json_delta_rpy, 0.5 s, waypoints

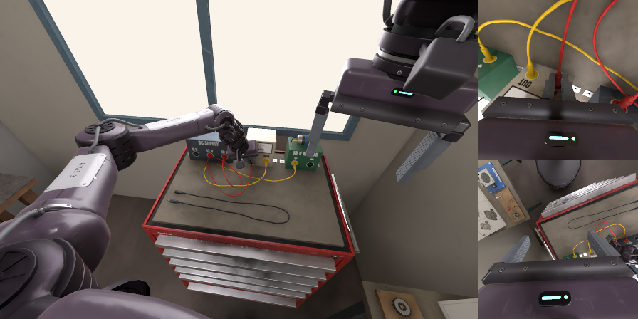R 371 -33 408, 0 0 -100, 0 100 0, 110. L 661 229 49, 43 -20 -88, -27 90 -34, 11. Base. Camera 125 35 589, 66 31 -68, 42 -91 0

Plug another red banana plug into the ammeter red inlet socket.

{"right": {"position": {"x": 3.6, "y": 0.5, "z": -1.0}, "rotation": {"roll": -0.1, "pitch": 0.2, "yaw": 0.0}}, "left": {"position": {"x": 8.1, "y": 2.1, "z": 0.7}, "rotation": {"roll": 0.1, "pitch": -1.4, "yaw": 0.8}, "grip": 0.00}, "base": {"forward": -0.1, "left": 0.0, "turn_left": 0.0}}
